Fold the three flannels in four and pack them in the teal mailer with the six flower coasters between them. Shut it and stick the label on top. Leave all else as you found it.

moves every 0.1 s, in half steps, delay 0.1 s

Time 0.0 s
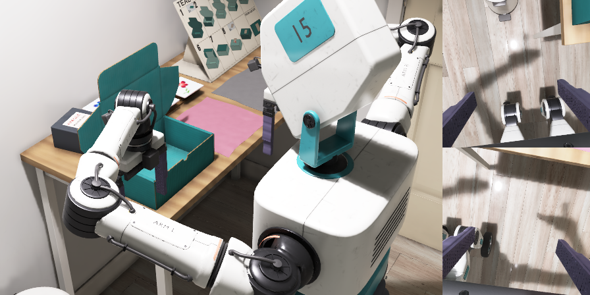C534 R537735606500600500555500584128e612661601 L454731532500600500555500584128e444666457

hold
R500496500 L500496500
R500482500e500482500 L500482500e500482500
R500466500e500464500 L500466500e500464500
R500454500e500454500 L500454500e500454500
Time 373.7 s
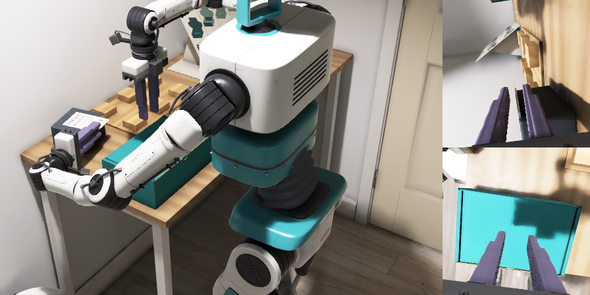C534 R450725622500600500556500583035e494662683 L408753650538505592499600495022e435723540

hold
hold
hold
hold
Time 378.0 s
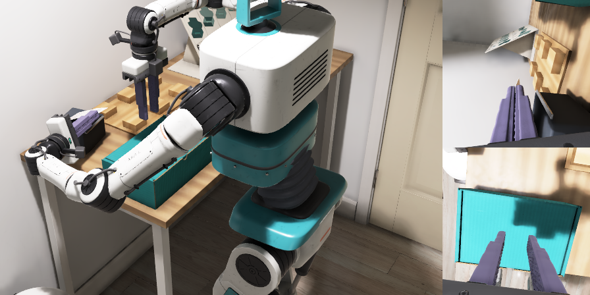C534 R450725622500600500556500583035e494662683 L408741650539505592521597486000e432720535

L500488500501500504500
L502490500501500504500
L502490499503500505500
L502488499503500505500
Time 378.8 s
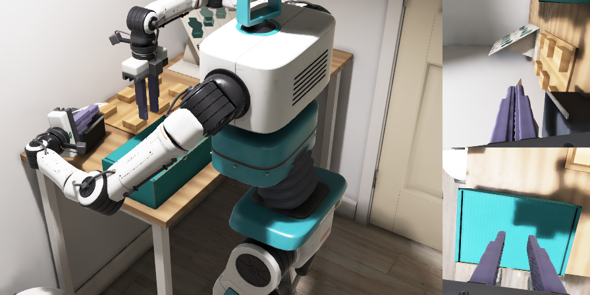C534 R450725622500600500556500583035e494662683 L409735650538505592514598489000e432720532

L502490499
L502490500501500504500
L500494500
L500496500
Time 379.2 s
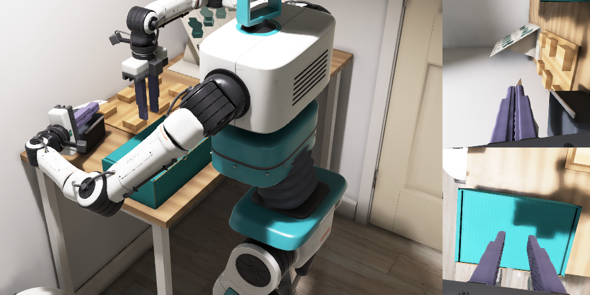C534 R450725622500600500556500583035e494662683 L409734650538505592511599490000e432719531

hold
hold
hold
L506500493502504500500
L509498486504510501500
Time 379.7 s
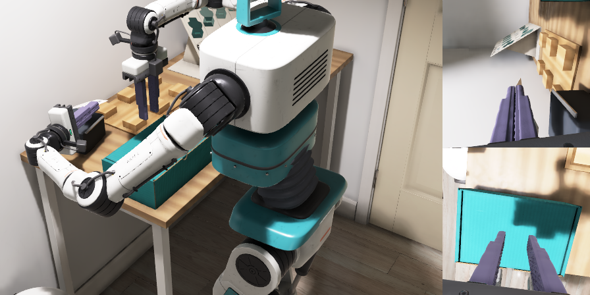C534 R450725622500600500556500583035e494662683 L409733650538505592511599490000e432719531

L513496480503512503500
L516494477503514503500
L519496472503516503500
L519496470505518503500
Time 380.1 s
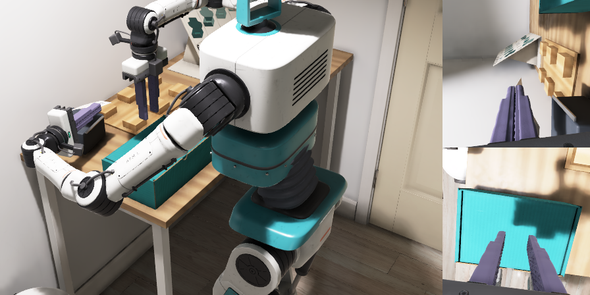C534 R450725622500600500556500583035e494662683 L412732645547503588508599492000e431718531

L526498469504516501500
L531498470504512501500
L538500468
L544500469501502502500
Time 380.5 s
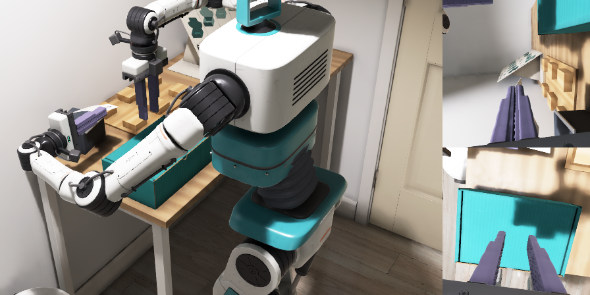C534 R450725622500600500556500583035e494662683 L417732639555502583506600494000e431718529

L548500468
L548500468
L548502468
L548502468502502500500
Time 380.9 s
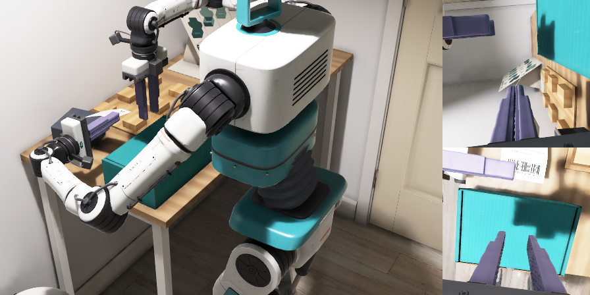C534 R450725622500600500556500583035e494662683 L427732632556502583505600494000e435720517

L549502466
L549502466501500502500
L549502466
L548500468
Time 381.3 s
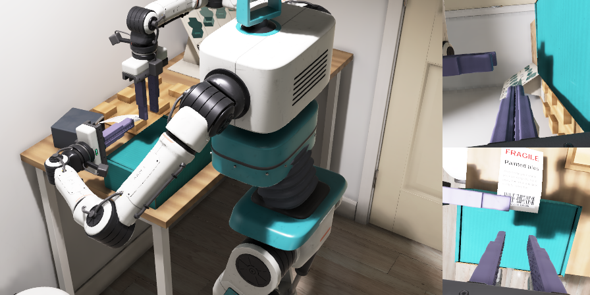C534 R450725622500600500556500583035e494662683 L438733625556502583504600495000e440720506

L546500470
L546502470502502500500
L546506472
L543508475
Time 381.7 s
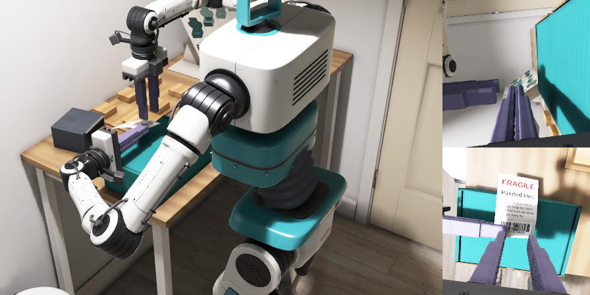C534 R450725622500600500556500583035e494662683 L449733618556502583503600496000e445718496

L538508478
L536508479
L533508481
L529510482
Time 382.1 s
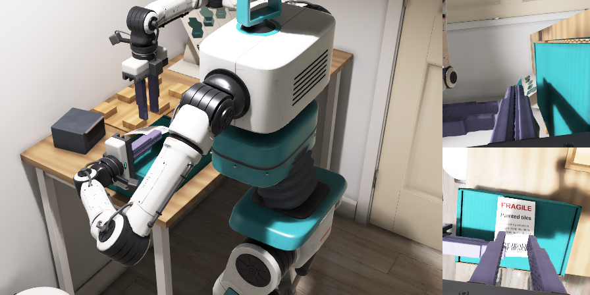C534 R450725622500600500556500583035e494662683 L457735613556501583503600496000e449716490

L524512487
L517514490
L510508494
hold
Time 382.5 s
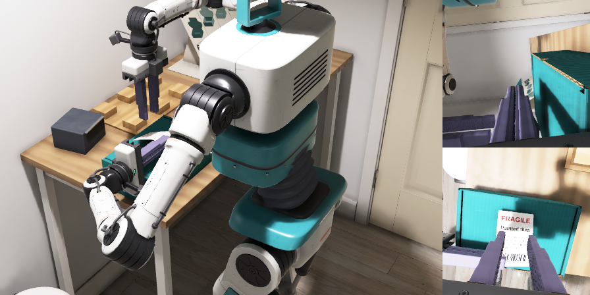C534 R450725622500600500556500583035e494662683 L463737610556501583504600496000e452715487

L500500500
hold
R500502500
R498506500 L500502500
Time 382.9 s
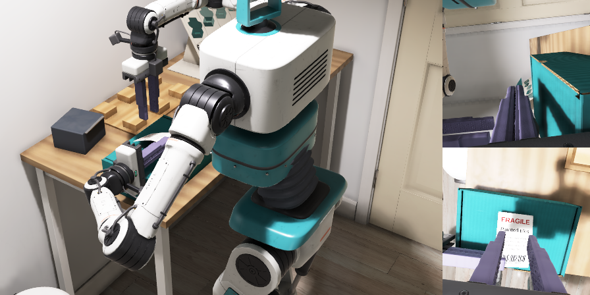C534 R450725622500600500556500583035e494662683 L463737610556501583503600496000e452715487

R498514501 L500504500
R495518503 L500506500
R493522503 L500506500
R493526503 L500506500
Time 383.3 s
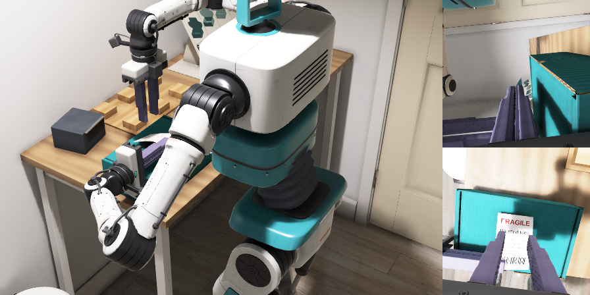C534 R449727623500600500556500583035e494663683 L463738610556501583503600496000e453716487

R493528504 L500506502
R491528504 L500508502
R491530504 L500508500
R493530503 L500506500
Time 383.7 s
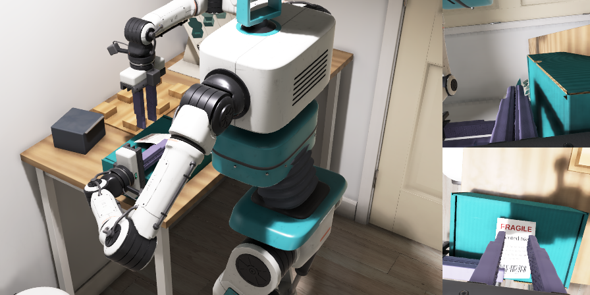C534 R448733623500600500556500583035e494666683 L463740610556501583503600496000e453716488

R495528503 L500506500
R495526503 L500506500
R497524503 L500506500
R498520501 L500506500
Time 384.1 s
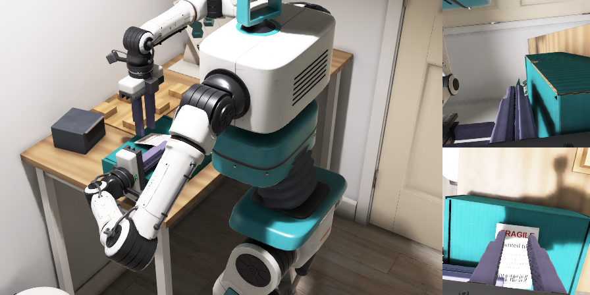C534 R446740624500600500556500583035e493670683 L463741610556501583503600496000e453717488

R498516501 L500504500
L500502500
R500502500
hold
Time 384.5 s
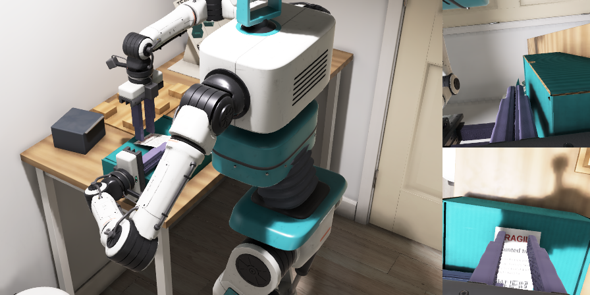C534 R446743624500600500556500583035e493671683 L463742610556501583504600496000e453717488

hold
R500500500
hold
R500504500
R500508500
R500510500
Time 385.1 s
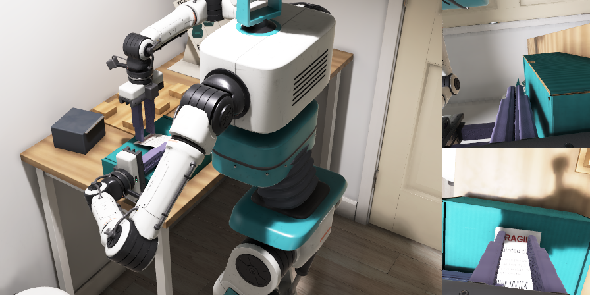C534 R446744624500600500556500583035e493672683 L463742610556501583503600496000e453717488

R500508500
R500508500
R500510500
R500510500
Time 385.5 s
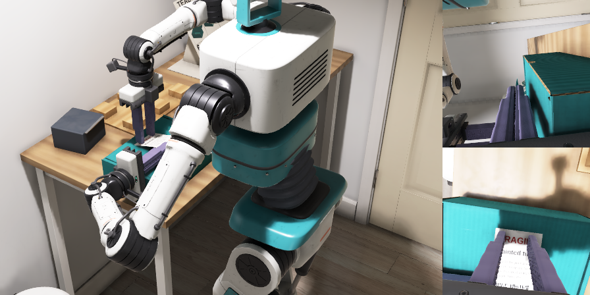C534 R446746624500600500556500583035e493673683 L463742610556501583503600496000e453717488

R500510500
R500508500
R500508500
R500510500 L500500500
